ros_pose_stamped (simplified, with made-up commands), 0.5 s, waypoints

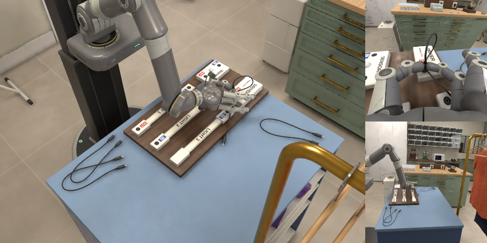R 582 219 939, 22 92 -31, 97 -23 2, 4, tips 0 -17 158, 30 95 176, 0 11 161, -30 94 176. Base. Camera 1172 -621 1988, -46 43 -77, 72 70 -3
pose: {position: {x: 0.5820, y: 0.2187, z: 0.9391}, orientation: {x: -0.629, y: -0.508, z: -0.467, w: 0.358}}
gripper: {position: 0.0040}
thumb: {thumb_x: 0.0000, thumb_y: -0.0166, thumb_z: 0.1581}
index: {index_x: 0.0303, index_y: 0.0946, index_z: 0.1761}
middle: {middle_x: 0.0000, middle_y: 0.0107, middle_z: 0.1607}
ring: {ring_x: -0.0303, ring_y: 0.0945, ring_z: 0.1764}
base: {forward: 0.0000, left: 0.0000, turn_left: 0.000}

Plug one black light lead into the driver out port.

pose: {position: {x: 0.5825, y: 0.2198, z: 0.9408}, orientation: {x: -0.630, y: -0.509, z: -0.465, w: 0.357}}
gripper: {position: 0.0158}
thumb: {thumb_x: 0.0000, thumb_y: -0.0232, thumb_z: 0.1579}
index: {index_x: 0.0303, index_y: 0.0986, index_z: 0.1742}
middle: {middle_x: 0.0000, middle_y: 0.0181, middle_z: 0.1606}
ring: {ring_x: -0.0303, ring_y: 0.0985, ring_z: 0.1744}
base: {forward: 0.0002, left: 0.0000, turn_left: 0.000}
